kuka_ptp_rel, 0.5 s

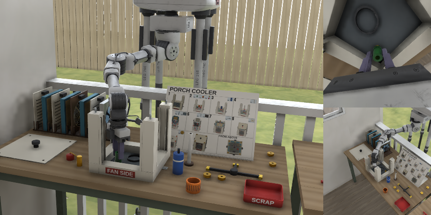R joints 32 85 -102 61 -89 77 -111, 885 -19 50, 0 0 -100, 64 77 0, 31. Torso joints 673. Base. Camera 2147 493 658, -93 -25 -29, -27 96 3

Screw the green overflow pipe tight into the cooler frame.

PTP_REL {A1 0.16, A2 0.02, A3 0.00, A4 0.17, A5 0.00, A6 0.02, A7 -37.84}
GRIP(18.7)
